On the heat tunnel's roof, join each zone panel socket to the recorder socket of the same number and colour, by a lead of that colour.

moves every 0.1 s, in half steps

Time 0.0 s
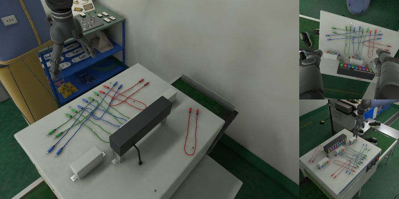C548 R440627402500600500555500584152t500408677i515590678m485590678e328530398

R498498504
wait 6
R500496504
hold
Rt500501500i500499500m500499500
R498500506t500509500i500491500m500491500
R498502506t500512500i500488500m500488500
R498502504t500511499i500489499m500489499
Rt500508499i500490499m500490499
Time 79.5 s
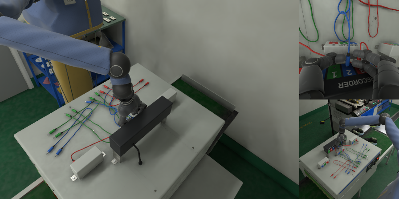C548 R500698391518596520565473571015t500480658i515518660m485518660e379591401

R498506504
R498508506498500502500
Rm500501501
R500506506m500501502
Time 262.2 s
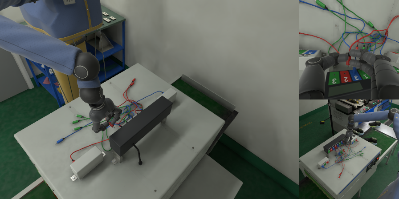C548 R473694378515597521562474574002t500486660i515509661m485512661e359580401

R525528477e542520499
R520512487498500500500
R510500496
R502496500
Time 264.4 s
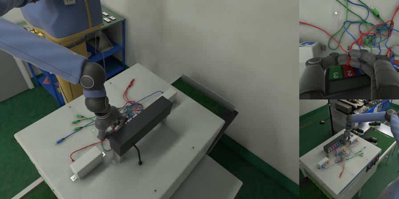C548 R479697372518596520564474572002t500486660i515509661m485512661e366583401

R510496496500500500500
R510496496
R510496496
R510496496
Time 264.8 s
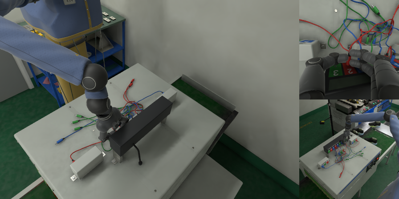C548 R481697371517596520564474572002t500486660i515509661m485512661e368583401

R510494494
R512494492
R512496492
R512494494
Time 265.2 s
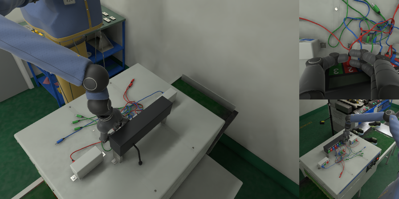C548 R481697370517596520564474572002t500487660i515509661m485512661e370584401

R514494492
R512494494
R508494498
R506494500
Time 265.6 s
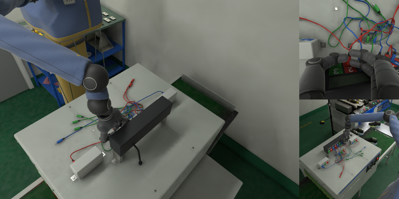C548 R481697370518596520564474572002t500487660i515509661m485512661e370584401

R504494502
R502494502
R502494504
hold
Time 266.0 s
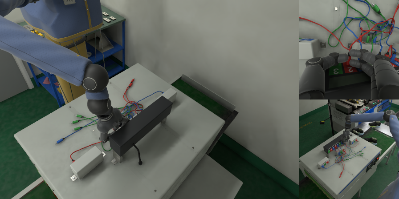C548 R481697370518596519564474572002t500486660i515509661m485512661e369584401

hold
R502494506t500518487i500486490m500483490
R500494506t500505495i500499495m500496495
Rt500490499i500514498m500511498
Rt500484500i500518500m500514499
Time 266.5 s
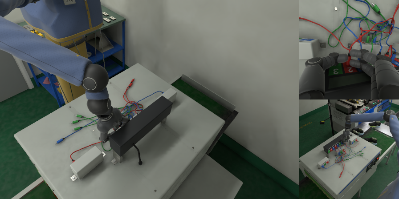C548 R481697370518596520564474572005t500485658i515512659m485513659e368583401

Rt500482500i500518501m500518500
R498492506t500490500i500510501m500515500
R496480508t500497499i500504500m500506500
R494462514500496500500m500500501
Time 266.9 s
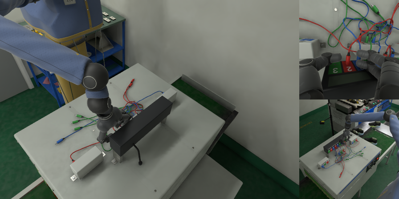C548 R481696371518596520564474572038t500469658i515529660m485531660e368583401

R493450534498470502500t500501500e520458513
R493444554496440502500m500498500
R498454566496420502500
R498470568496410504500
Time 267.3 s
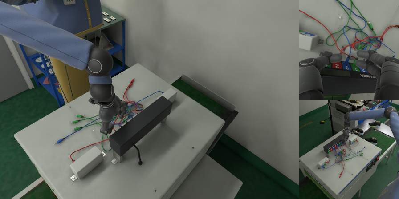C548 R480687378512597522541475588037t500470658i515529660m485529660e372572404

R498480562494406504500
R498484558494404502500e567462528
R495488556496406500500
R495490556496406500500
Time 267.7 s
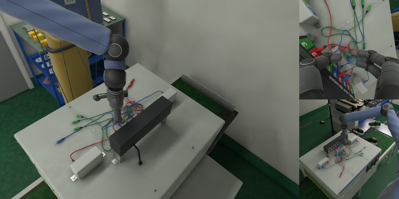C548 R479683391494598519469480593036t500470658i515529660m485529660e382562410

R495488554494406498500
R497488554496406498500e531474521
R497492554496406498500e522482515
R495496552498406496500e516480514
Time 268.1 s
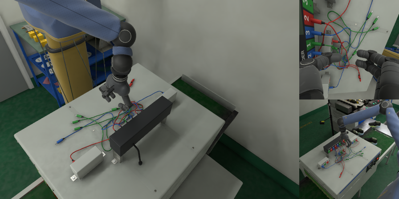C548 R477682402486599509416484552036t500470658i515529660m485529660e388554415

R495498550498406496500e502492504
R495502550498408496500
R493510550500408496500e490510492
R495514550502406494500e484514488
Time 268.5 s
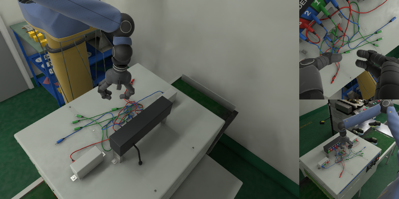C548 R476683411487599498402487487036t500470658i515529660m485529660e387551416

R493524546502408496500e484522484
R495530540502408496500e481534478
R497540534504406496500e479548473
R497550526506406496500e477558469
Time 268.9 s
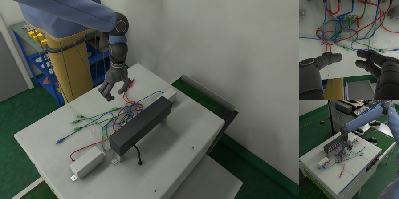C548 R476690419494600493431491428036t500470658i515529660m485529660e383557412

R496560518506408498500e485550474
R496566512504412498500
R500564508504434498500
R498560506502456498500
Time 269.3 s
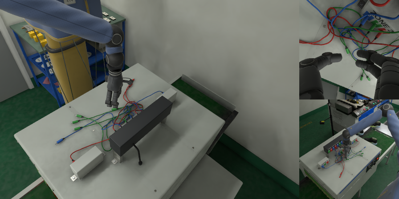C548 R475704421499600495485494401036t500470658i515529660m485529660e382565409

R500544504502480498500
R498530504
R498514504
R500504504
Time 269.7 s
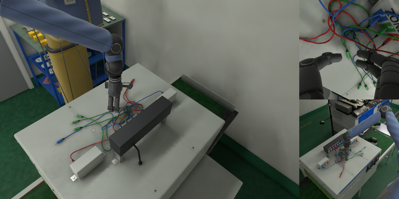C548 R475711422500600495494496400036t500470658i515529660m485529660e383570407

R500498504
hold
hold
R498502504500490492500t500504500i500496500m500496500
R498508504500482484500i500495500m500495500
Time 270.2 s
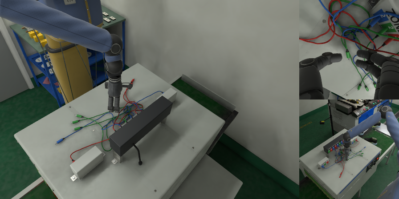C548 R475712422502600496496496400035t500471658i515528660m485528660e381570407

R496516504501478478500t500504500i500495500m500495500
R496522506501478478500t500503500i500495500m500495500
R496524506502480482500i500495500m500495500
R500524506502484486500t500503500i500495500m500495500
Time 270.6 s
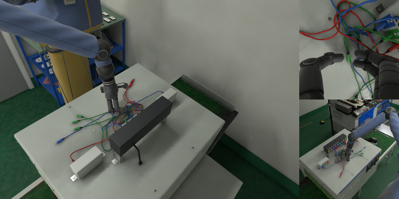C548 R475716422516599498511496401024t500475658i515522660m485522660e370576403

R502520504502492490500t500503500i500495500m500495500e474522491
R502516504t500504500i500495500m500495500
R500508504500498498500t500504500i500495500m500495500
R498504504t500504500i500495500m500495500
